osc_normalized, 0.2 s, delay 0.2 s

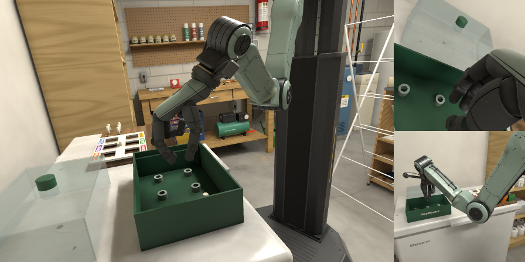R 647 31 104, 1 3 -100, 71 -70 -1, 18, tips 19 37 149, 31 74 150, 9 75 150, -14 48 79. Base. Camera 915 393 297, -63 -71 -30, -73 68 -8

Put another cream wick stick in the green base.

[-0.040, -0.302, -0.002, -0.002, 0.005, 0.013, 0.68, 0.000, 0.000, 0.000, 0.000, 0.000, 0.000, 0.000, 0.000, 0.000, 0.000, 0.000, 0.000, 0.000, 0.000, 0.000]
